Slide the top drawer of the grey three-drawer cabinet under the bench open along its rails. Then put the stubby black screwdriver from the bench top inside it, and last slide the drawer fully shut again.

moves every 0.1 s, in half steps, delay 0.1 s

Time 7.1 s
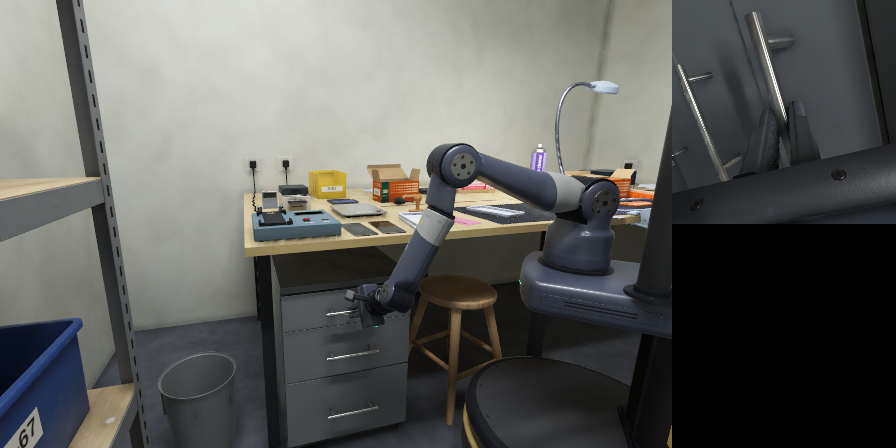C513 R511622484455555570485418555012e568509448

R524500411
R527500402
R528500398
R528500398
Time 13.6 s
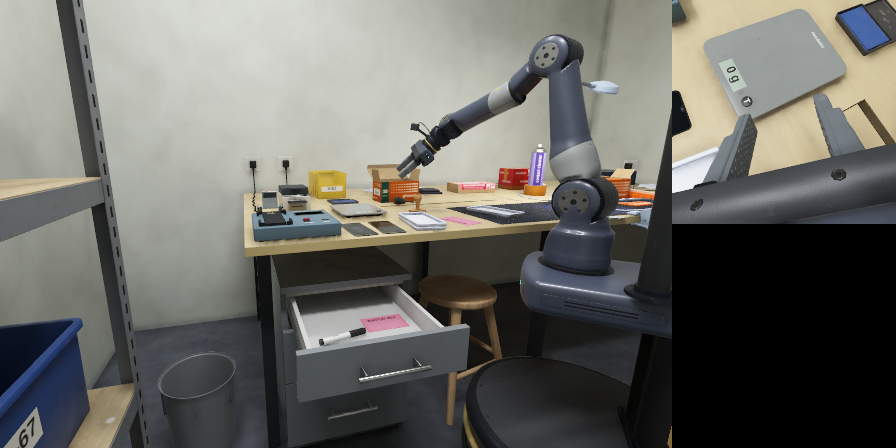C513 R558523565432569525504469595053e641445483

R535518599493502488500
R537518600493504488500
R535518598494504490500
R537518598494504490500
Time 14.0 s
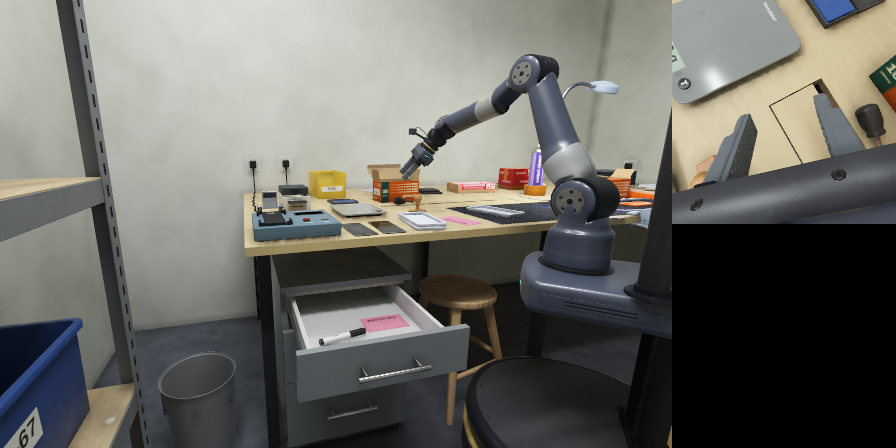C513 R565527587439576522503475597053e636452499

R537520598494504490500
R537520592494504490500
R533518581496504491500
R529514565498504491500
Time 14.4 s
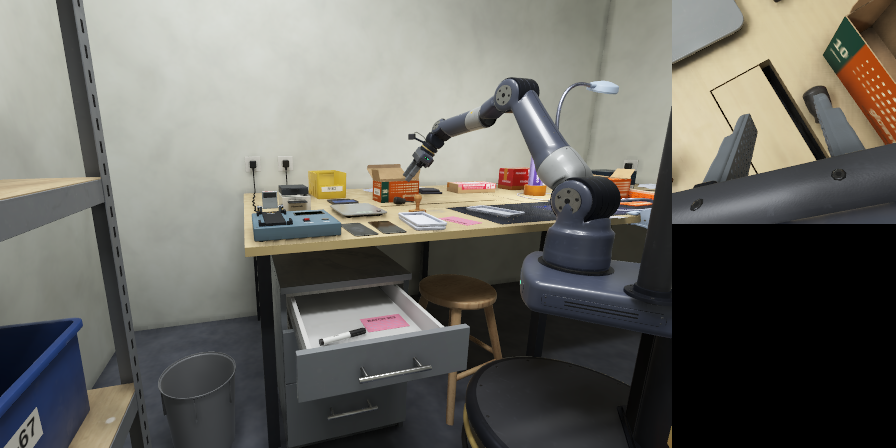C513 R573532608446582519504479598053e634463516

R519508540
R510502519
R504500507
hold
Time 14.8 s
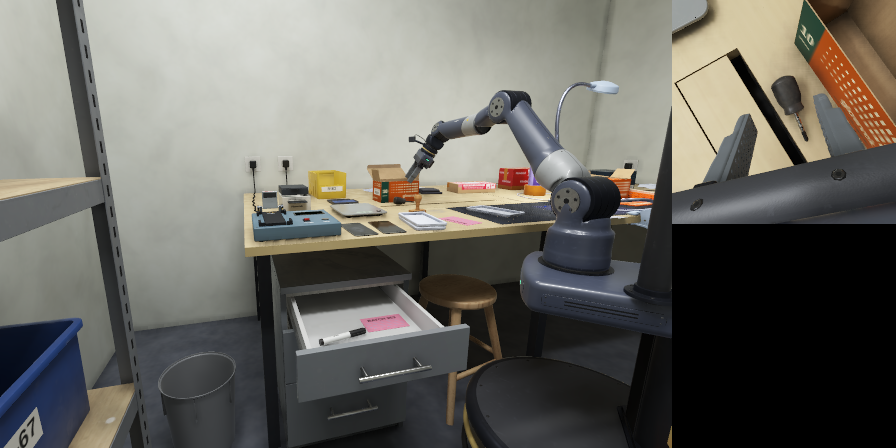C513 R577535616448583519504480598053e634470524

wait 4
R499498498
hold
hold
R500498498
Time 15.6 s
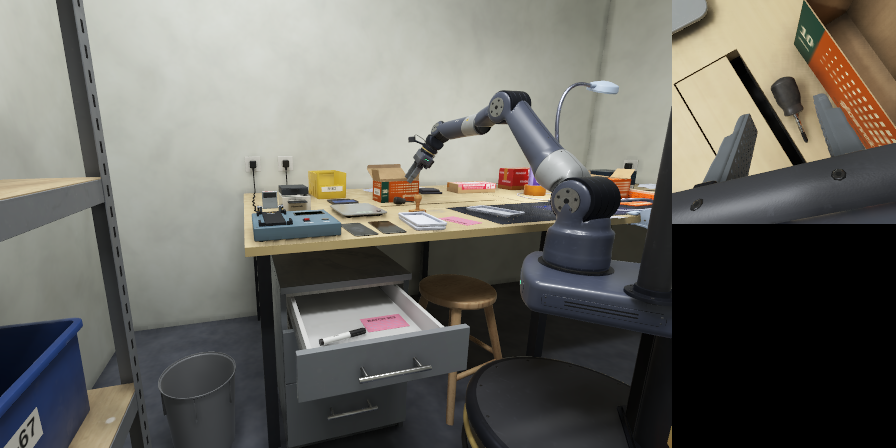C513 R576534616448583520504480598053e634470524

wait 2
R496506499
R491518502
R482538506500498498500
R473554510
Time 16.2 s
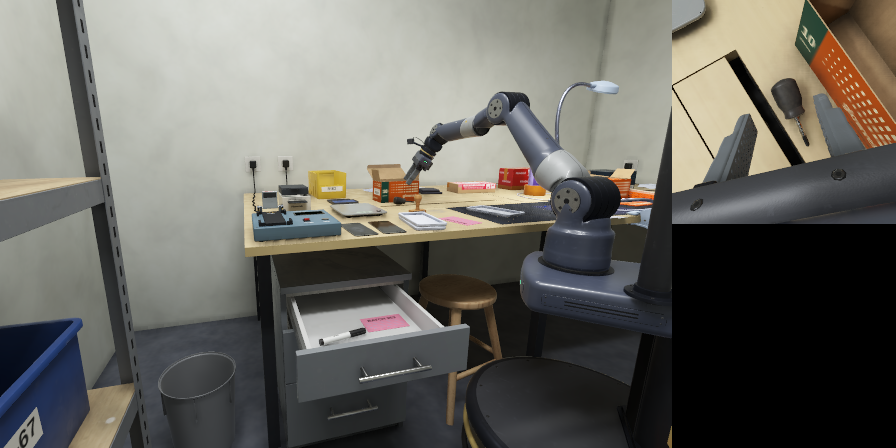C513 R575537616448583520504479598053e633471525

R470560511500498500500
R475556510
R483552510
R489546510
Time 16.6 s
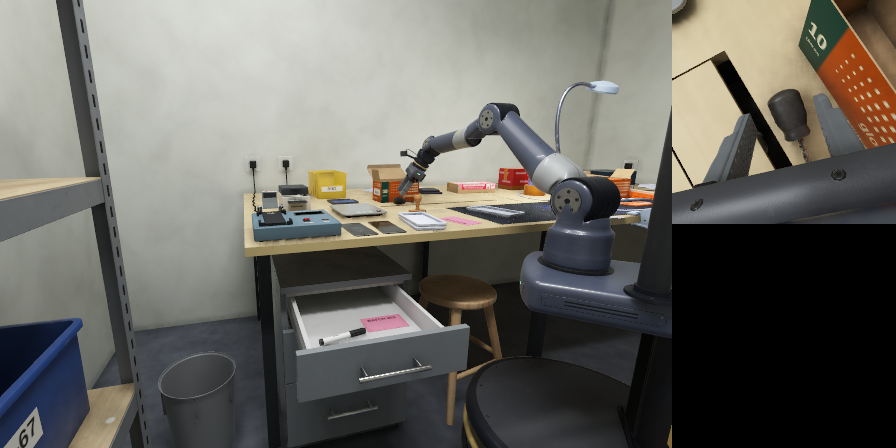C513 R569550618449584519503480598053e629478530

R496536507
R499524504
R500510502
R500502500
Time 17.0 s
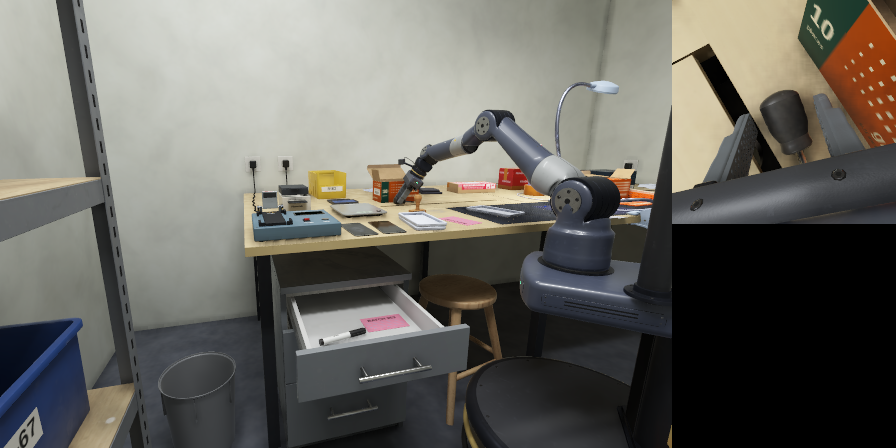C513 R568558620449584519503480598053e628483533

hold
R500498498500500500460
R500498498500500500460
R500498498500500500460
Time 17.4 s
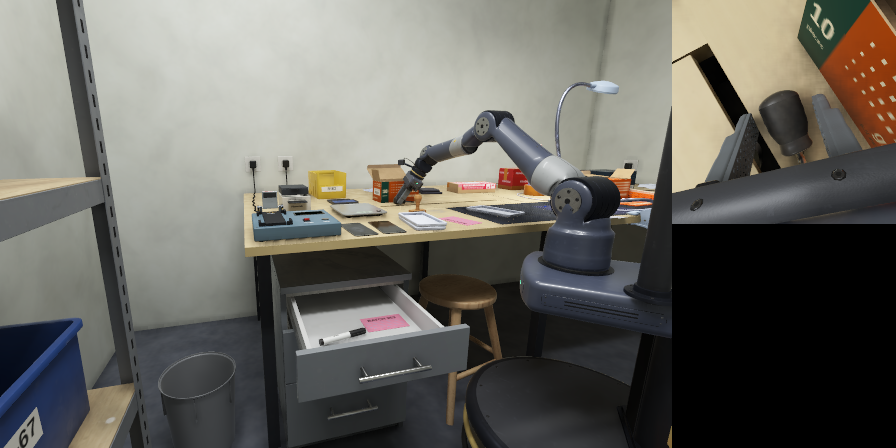C513 R568558620449584519503480598046e628484533

R502498499500500500460
hold
hold
R500496498
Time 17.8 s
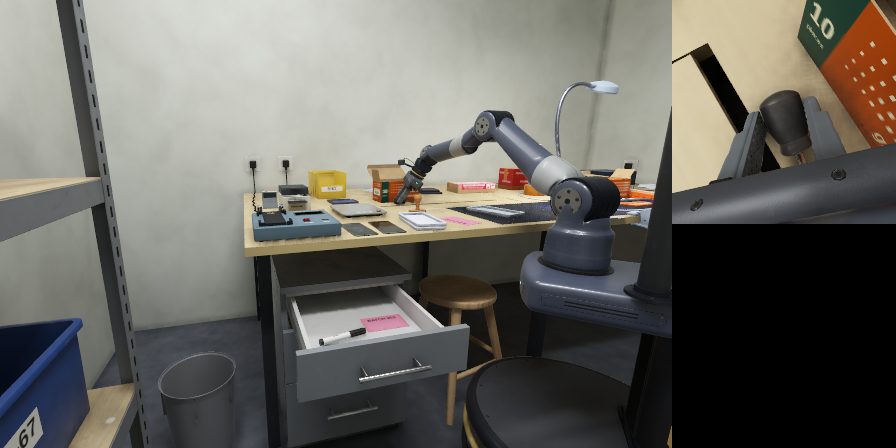C513 R568558620449584519503480598036e628484533

R500486498
R500472498
R503450495
R504430491
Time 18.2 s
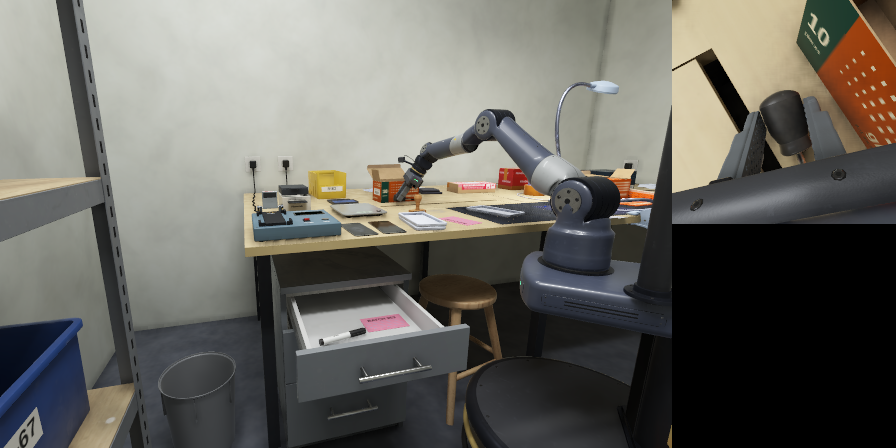C513 R568554620449584519503480598036e628483532

R507420489
R507424489
R504442493
R503464495
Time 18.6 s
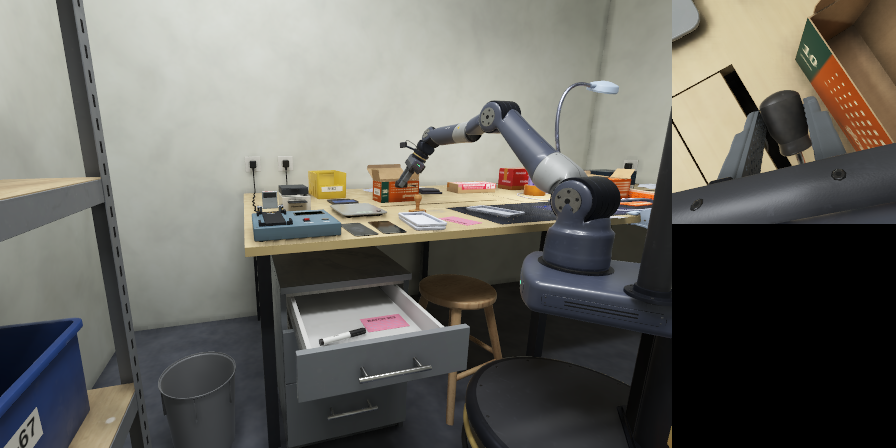C513 R569537618449584519503480598036e630476528

R501484496
hold
R500498498
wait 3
R502498499
hold
R502498499
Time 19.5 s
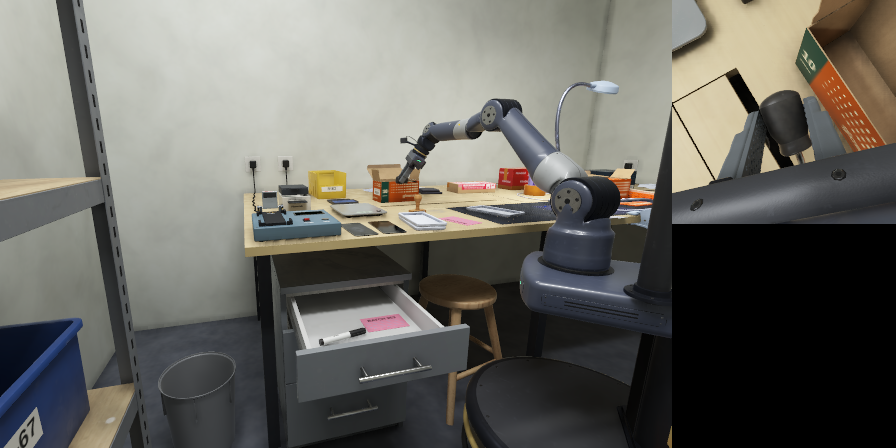C513 R569536618449584519503480598036e630476528

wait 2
R499496487500498500500
R495492472498496500500
R486484449498494500500
R481480427496492501500
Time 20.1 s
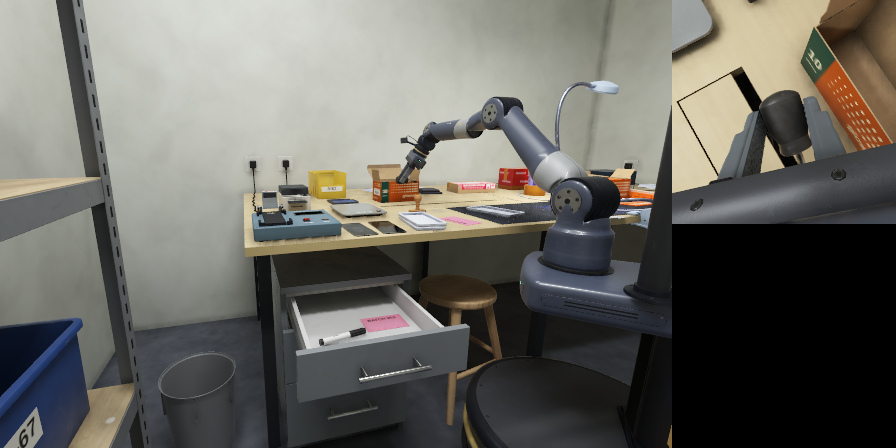C513 R569535615449584518501480598036e630474526

R476476407496490501500
R476474397496488501500
R475474393496486501500
R478476391496486501500
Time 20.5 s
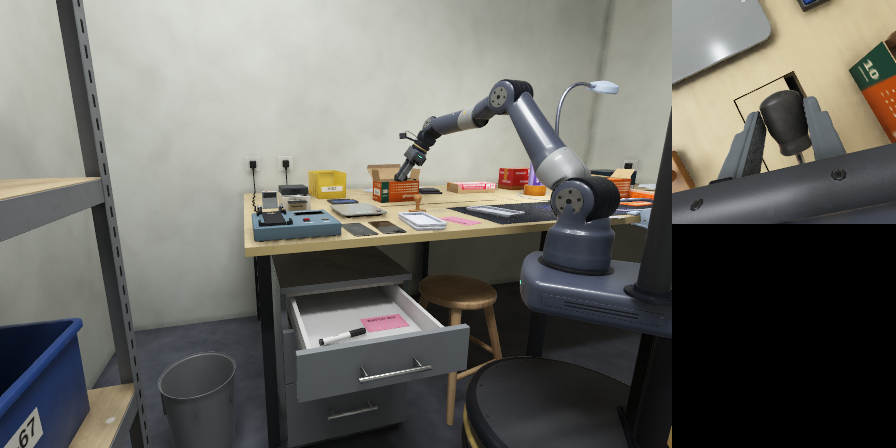C513 R564531597447584512495483598036e630463514

R477478393496488501500
R478478391496488501500
R479480394496488501500
R480480392497488503500
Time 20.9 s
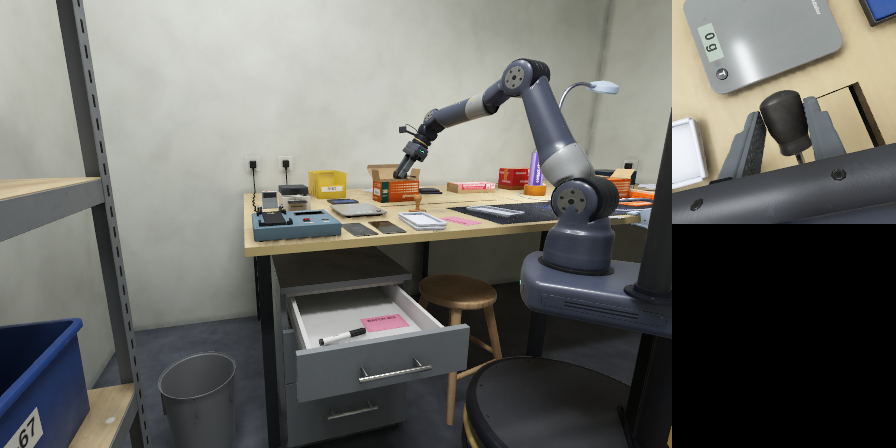C513 R559526573446584504486485598036e633453500

R481482394497488503500
R482484392497486503500
R482486392497486503500
R480484390497488505500
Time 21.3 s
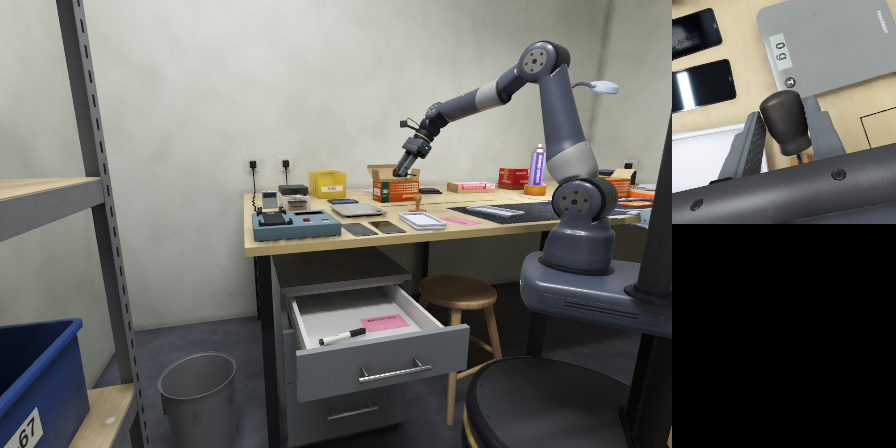C513 R554522550444583498477487596036e637447486

R482486392499488506500
R484488393499488506500
R484488393497486505500
R484488393497486505500
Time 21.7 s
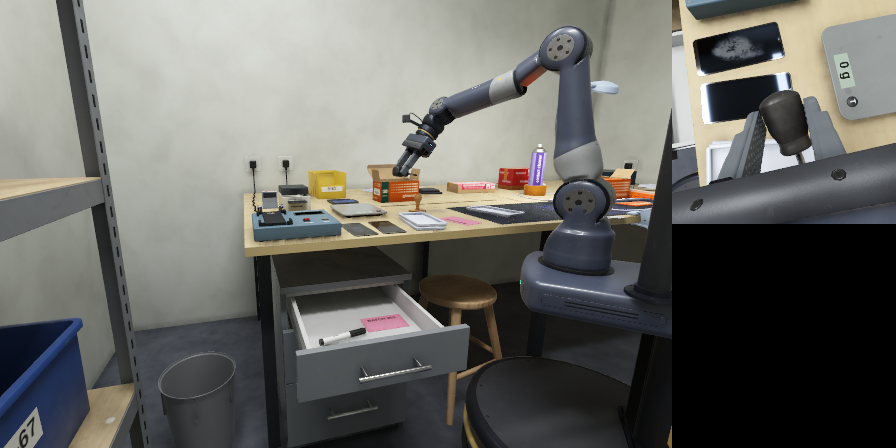C513 R550519526441580492469487594036e642443474

R482492390499486506500
R484498393499486506500
R482504392497484505500
R483510395497484505500
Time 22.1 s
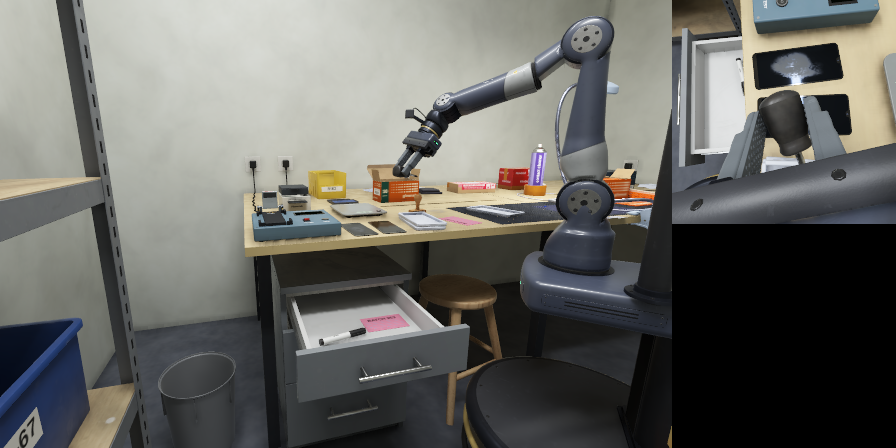C513 R546518502439578484460486590036e648441466

R481522396498484508500
R480532400498484508500
R478546408499486504500
R478556414500486502500
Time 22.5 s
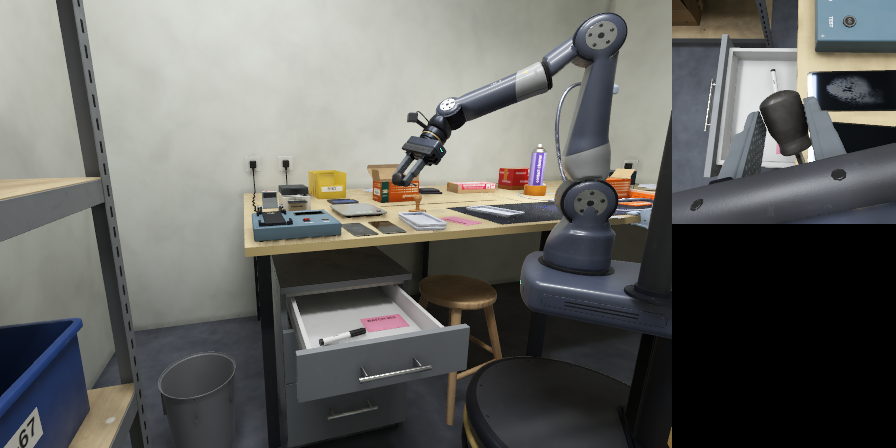C513 R542523478438575476450486585036e650441463

R477568420500486502500
R476574430502488500500
R474582438504490499500
R476586447505490497500
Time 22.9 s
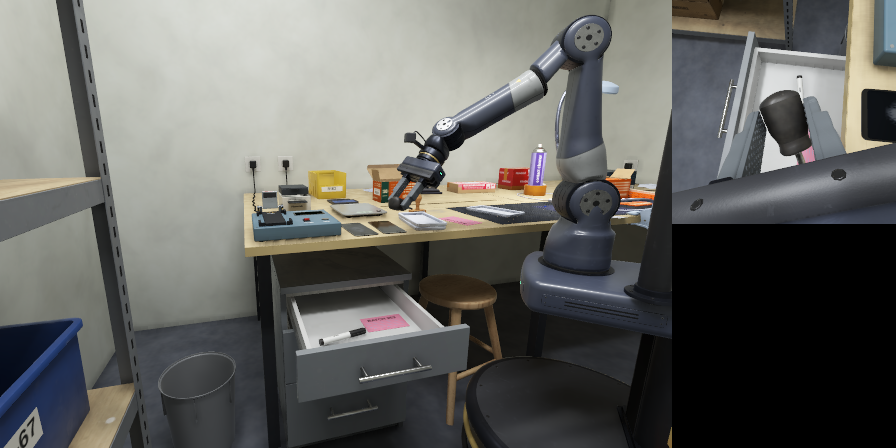C513 R537537460440574471442485580036e640442464

R476590455505490495500
R475594461507492496500
R475598469507492496500
R475598475508492494500
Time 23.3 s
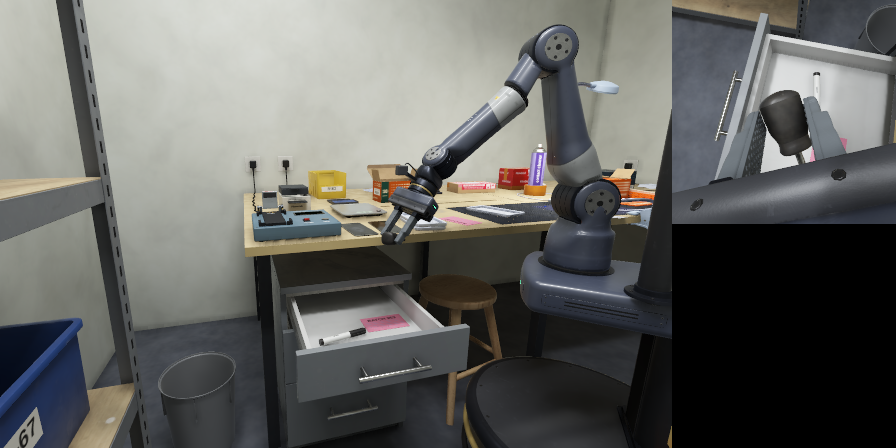C513 R532557449444578470436483575036e621448463

R473598485510494494500
R473602493509494496500
R473600501507496498500
R472600505505498497500
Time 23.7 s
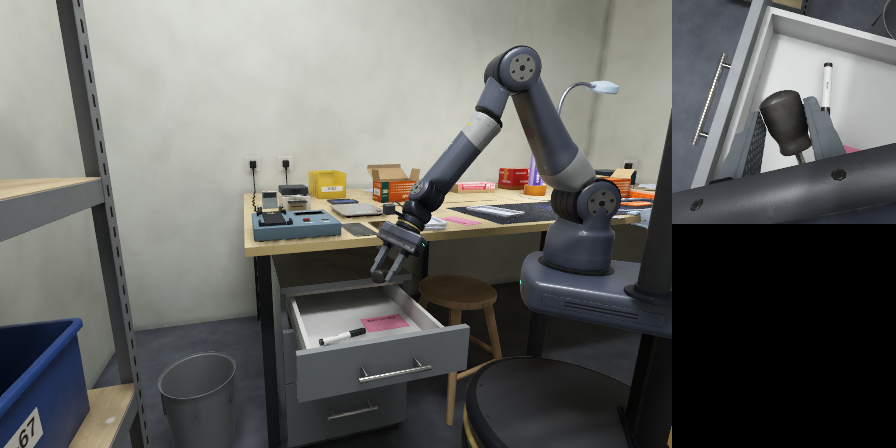C513 R526580445449582472431481570036e601459461

R475596508505498497500
R484588508
R492576506502498500500
R499566504
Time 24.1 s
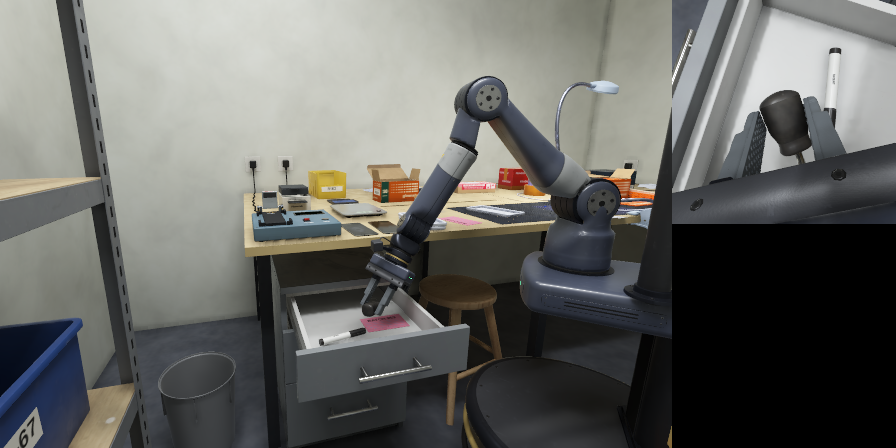C513 R521602446452584474430480568036e585475461

R502558500500500500500
R500554500
R500546500
R502536500
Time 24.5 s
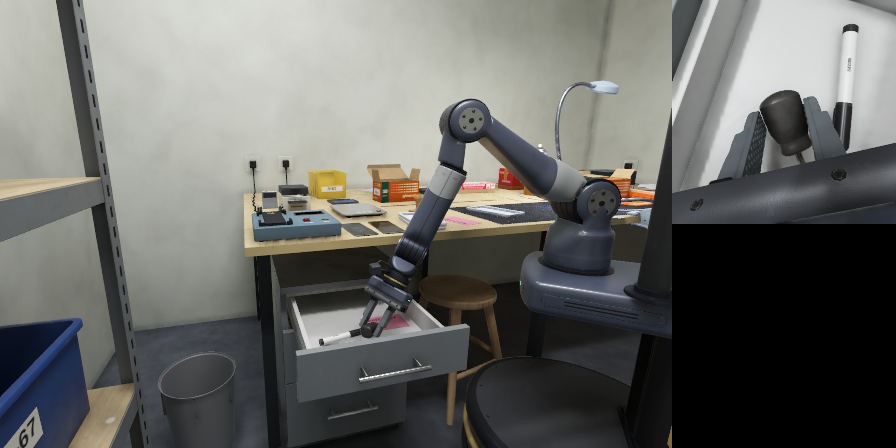C513 R520616446452584474429480568036e577486461

R502524500
R502518500
R502508500
R502502500500500500511
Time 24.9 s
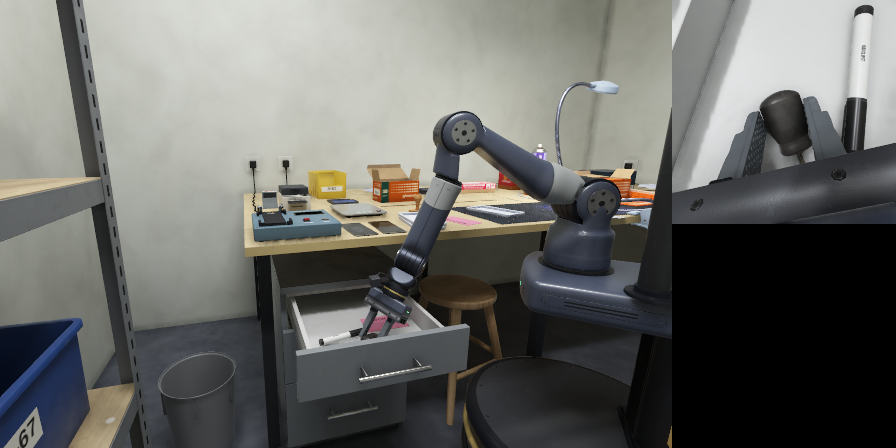C513 R520623446452584474429480568036e574492461

hold
hold
hold
R500498500
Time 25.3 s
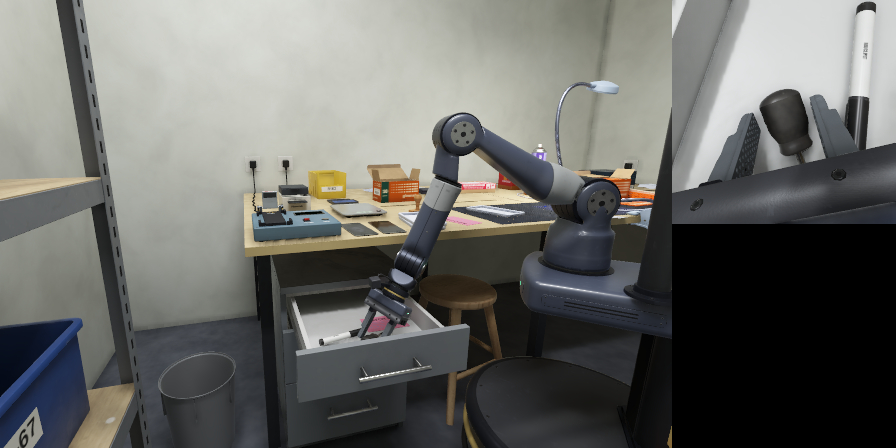C513 R520623446452584474429480568047e574492461

hold
hold
R502486500
R502470500
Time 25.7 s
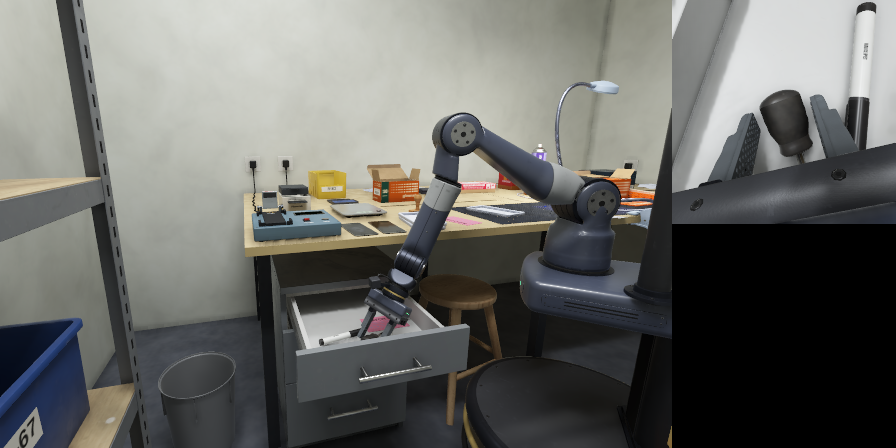C513 R520623446452584474429480568047e574492461

R502446500
R502430499504500501460
R504424484516498502460
R507430471528494503460
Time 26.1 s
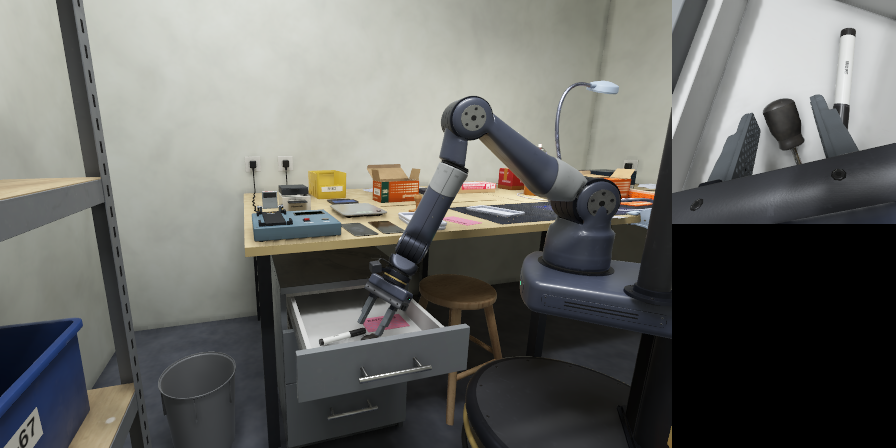C513 R520611446451584477429478567043e579483461

R510442461534492502462
R510454461536494505500
R508460459538494505500
R511468457538492503500
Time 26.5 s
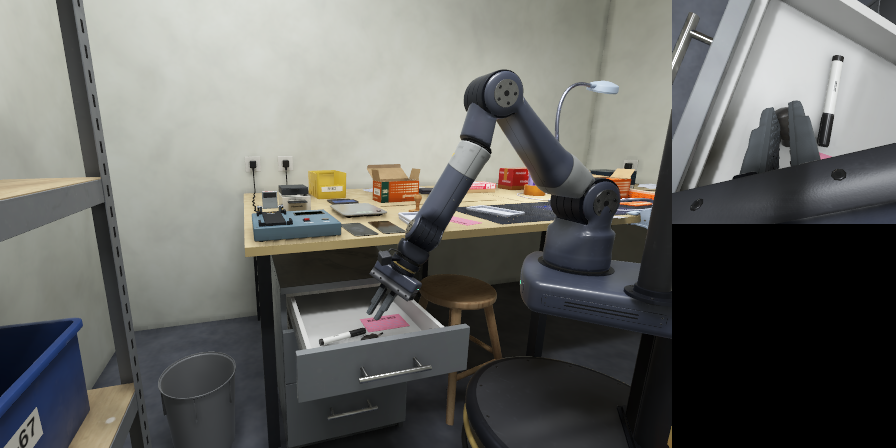C513 R522599437449586496427459555007e588472449

R514476454539492501500
R514482454536492503500
R514490452536492503500
R516496452537494501500
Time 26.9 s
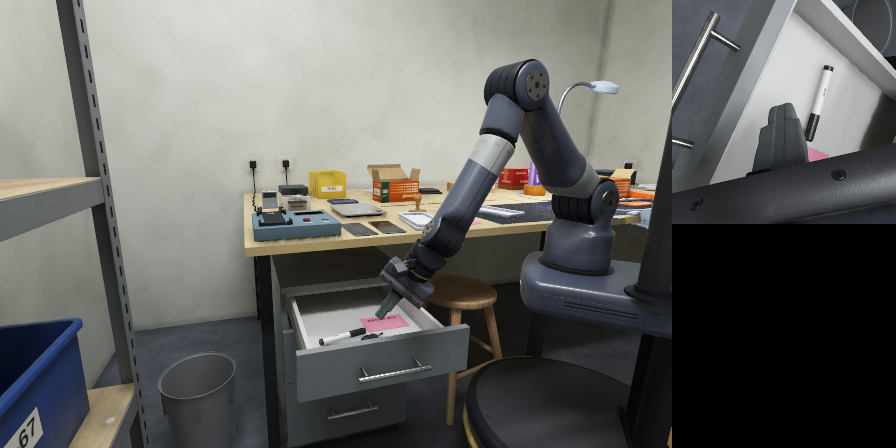C513 R524594427447583517425444536000e594470435

R516504452539494501500
R515512456537492501500
R514522462537492499500
R514528470537494499500
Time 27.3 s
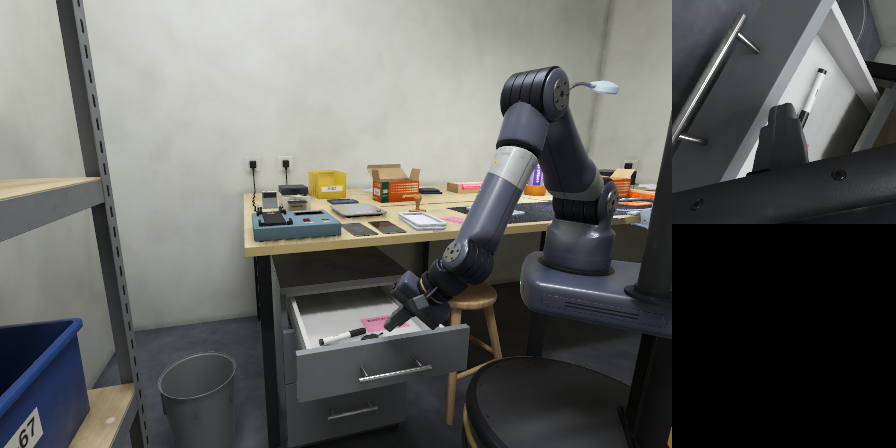C513 R528596417444574537424436515000e596477421

R512538476537494499500
R511542482535494501500
R508546494529496501500
R502542509522496501500
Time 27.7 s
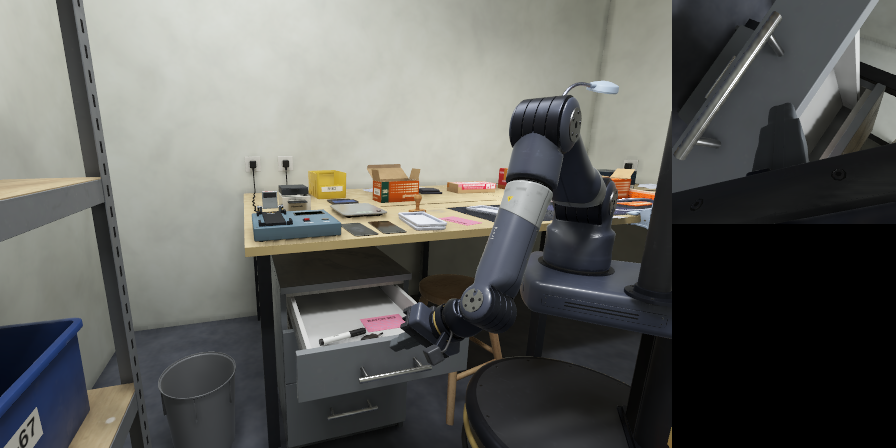C513 R531605412443562554424435494000e594490408

R495524528513498499500
R491508543
R488500555
R484500564
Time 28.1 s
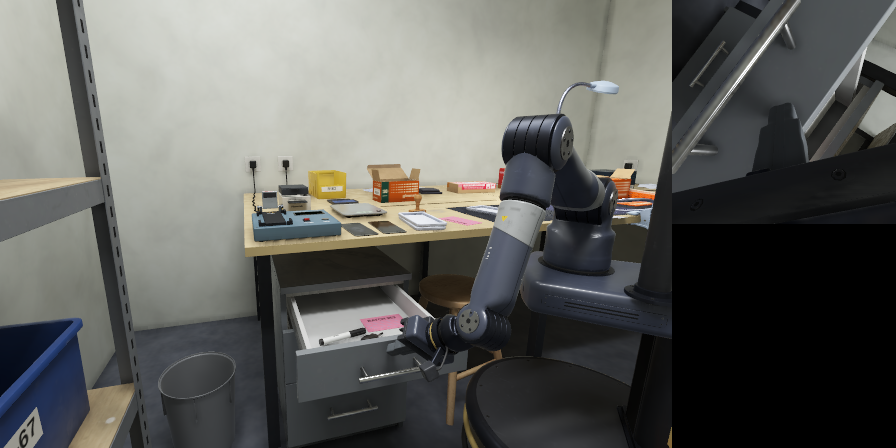C513 R529610419442557558424436488000e591498406

R479500585
R475498599
R475498607
R474498611
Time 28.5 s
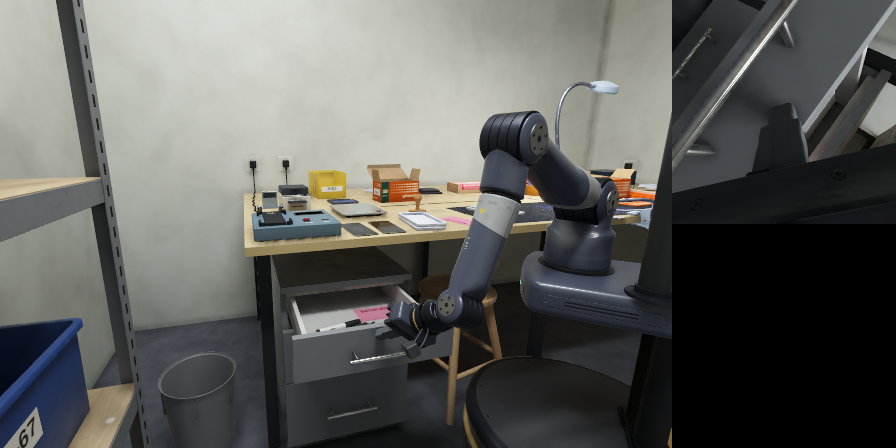C513 R524610436442558557424436487000e585496416

R475498609
R475498607
R475498607
R475498609
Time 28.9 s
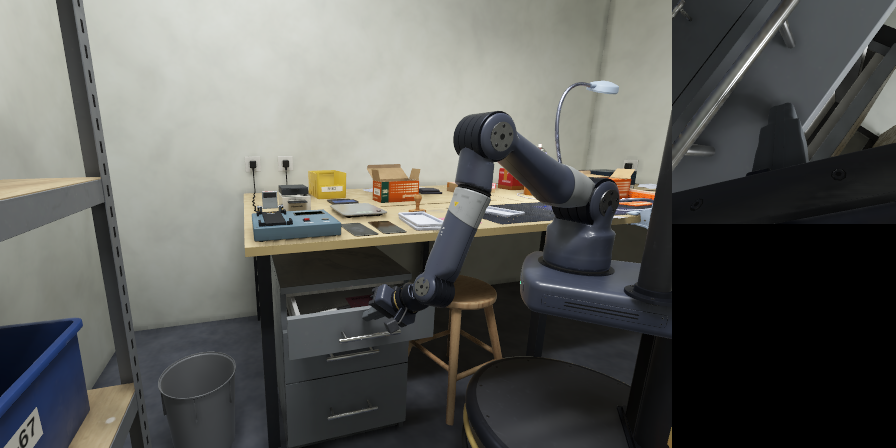C513 R518610459442558557424436487000e578494432

R475498609
R477498601
R481498586
R485498566
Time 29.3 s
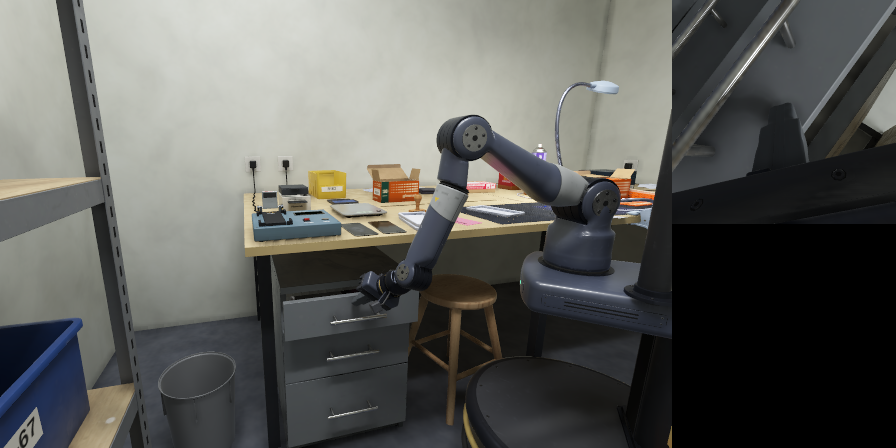C513 R512610481442558557424436488000e574495448

R490498547
R494498533
R496498524
R498498518
